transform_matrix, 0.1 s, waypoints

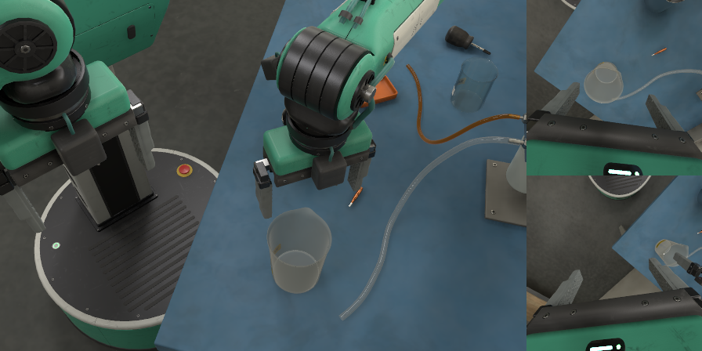R 484 -132 305, 0 0 -100, 0 100 0, 110. L 562 96 175, -1 1 -100, 31 95 1, 110. Camera 828 -177 744, -46 35 -81, 61 80 -1
right matrix: -1.000 0.000 -0.002 0.484 0.000 1.000 -0.001 -0.132 0.002 -0.001 -1.000 0.305; gripper: 0.110
left matrix: -0.952 0.307 -0.011 0.562 0.307 0.952 0.010 0.096 0.014 0.006 -1.000 0.175; gripper: 0.110

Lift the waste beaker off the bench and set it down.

right matrix: -1.000 0.001 -0.001 0.484 0.001 1.000 -0.001 -0.132 0.001 -0.001 -1.000 0.305
left matrix: -0.938 0.346 -0.005 0.573 0.346 0.938 0.007 0.072 0.007 0.005 -1.000 0.148
